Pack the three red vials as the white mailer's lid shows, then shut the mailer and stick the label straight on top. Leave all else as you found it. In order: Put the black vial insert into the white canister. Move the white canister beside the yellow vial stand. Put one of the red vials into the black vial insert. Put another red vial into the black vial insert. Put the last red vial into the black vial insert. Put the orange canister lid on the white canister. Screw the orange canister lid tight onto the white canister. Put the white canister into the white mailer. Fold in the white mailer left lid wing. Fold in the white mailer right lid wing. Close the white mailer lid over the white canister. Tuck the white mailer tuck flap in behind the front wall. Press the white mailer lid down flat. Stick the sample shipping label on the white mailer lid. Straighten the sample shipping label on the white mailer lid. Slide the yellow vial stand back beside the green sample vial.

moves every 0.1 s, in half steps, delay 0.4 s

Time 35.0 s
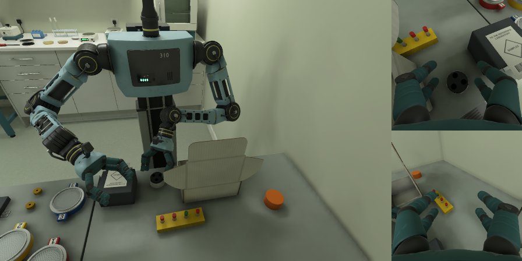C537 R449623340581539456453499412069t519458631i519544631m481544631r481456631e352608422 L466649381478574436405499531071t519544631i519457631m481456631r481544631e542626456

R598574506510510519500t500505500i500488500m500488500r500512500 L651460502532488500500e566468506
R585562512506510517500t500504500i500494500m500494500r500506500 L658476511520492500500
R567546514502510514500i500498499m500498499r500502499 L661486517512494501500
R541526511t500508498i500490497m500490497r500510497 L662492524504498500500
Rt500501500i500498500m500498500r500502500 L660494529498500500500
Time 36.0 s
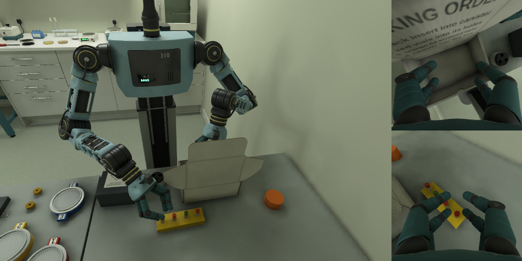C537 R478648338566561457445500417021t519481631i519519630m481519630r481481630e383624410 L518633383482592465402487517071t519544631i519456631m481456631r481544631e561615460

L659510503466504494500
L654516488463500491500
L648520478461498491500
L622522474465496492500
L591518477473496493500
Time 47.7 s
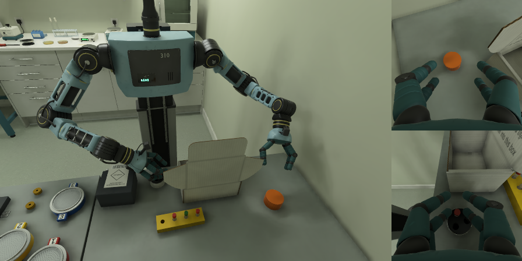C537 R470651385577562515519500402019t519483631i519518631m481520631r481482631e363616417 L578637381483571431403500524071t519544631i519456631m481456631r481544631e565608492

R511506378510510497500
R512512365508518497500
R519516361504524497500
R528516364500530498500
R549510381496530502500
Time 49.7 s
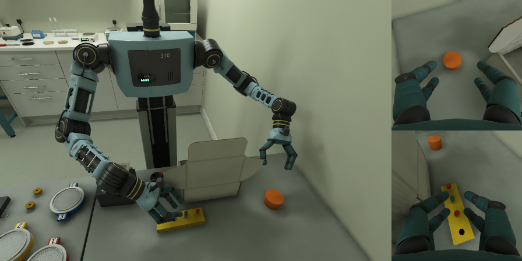C537 R488649340579562495494500400026t519479631i519521631m481521631r481479631e390617397 L578637382483571431403500524071t519544631i519456631m481456631r481544631e565608492

R498504502
hold
Rt500505500i500494500m500494500r500505500
hold
Rt500505500m500494500r500505500
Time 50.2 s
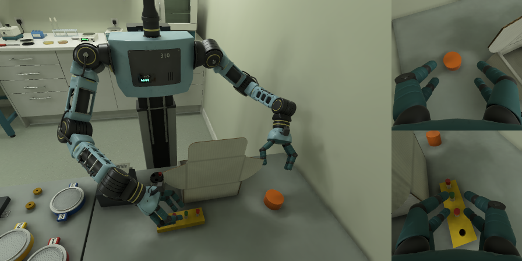C537 R488654340579562495494500400026t519479631i519521631m481521631r481479631e391618398 L578637381483571431403500524071t519544631i519456631m481456631r481544631e565608492

Rt500505500i500494500m500494500r500505500
Rt500505500r500505500
Rt500504499i500494498m500494498r500506498
Rt500508497i500488495m500487495r500512495
Rt500501500i500499500m500498499r500502500
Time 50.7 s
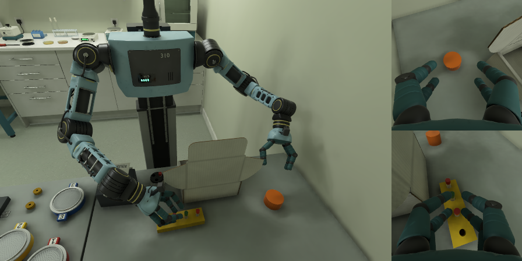C537 R488654340579562495494500400015t519484631i519516631m481515631r481484631e391618398 L578637382483571431403500524071t519544631i519456631m481456631r481544631e565608492

Rt500499501
Ri500505502r500502500
hold
Rt500499500r500504499
hold
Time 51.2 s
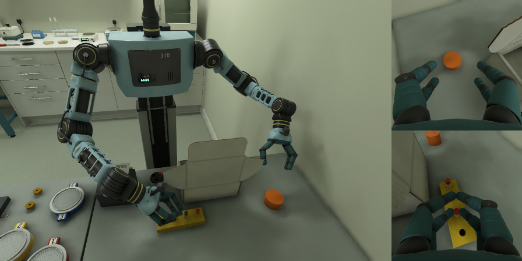C537 R488654340579562495494500400000t519491630i519507629m481512631r481487631e391618398 L578637382483571431403500524071t519544631i519456631m481456631r481544631e565608492

Rm500497499r500504499
Rr500504499
R498494502
R498486502m500496499r500504499
R498472502
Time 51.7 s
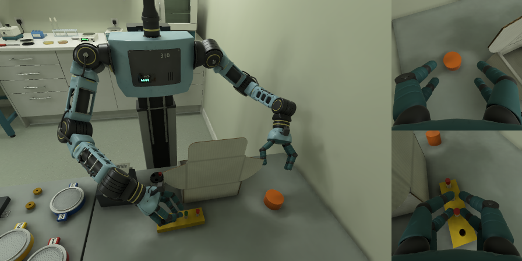C537 R488654340579562495494500400007t519489631i519511631m481513631r481487631e391618398 L578637382483571431403500524071t519544631i519456631m481456631r481544631e565608492

R498458502r500505499
R490456501500496500500m500495499
R476466501502490498500
R449476508502482498500r500505498
R419480520502474500500m500494498
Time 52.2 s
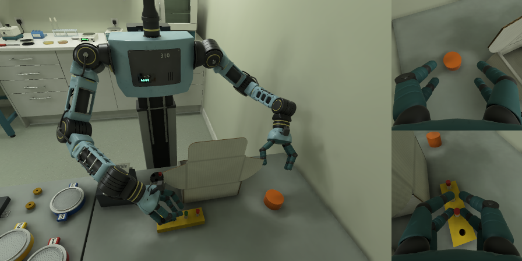C537 R488652341579562495494500400007t519488631i519511631m481513631r481487632e391618398 L578637381483571431403500524071t519544631i519456631m481456631r481544631e565608492

R400476546502470502500
R398470576500468504500
R417468607500468502500
R446468628500464502500m500493497r500505497
R475478640502460500500
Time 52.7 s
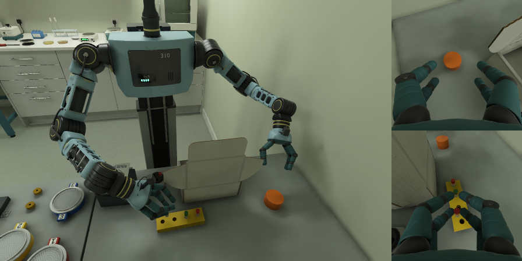C537 R480645342579562503504501400007t519488631i519511631m481513632r481488632e386616397 L578637381483571431403500524071t519544631i519456631m481456631r481544631e565608492

R499488643502458498500r500506497
R511498628502460496500
R516502601500466496500
R512504568500476496500m500493497
hold
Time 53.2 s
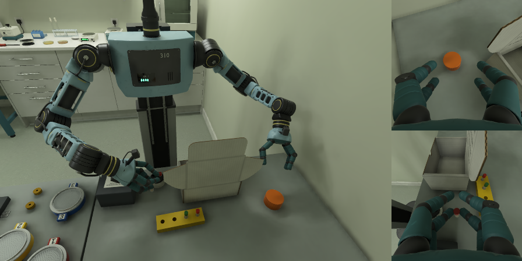C537 R467640365575563521527500404007t519488631i519511631m481512631r481487631e370613404 L578637382483571431403500524071t519544631i519456631m481456631r481544631e565608492

Rr500507497
hold
Rr500508498
hold
hold
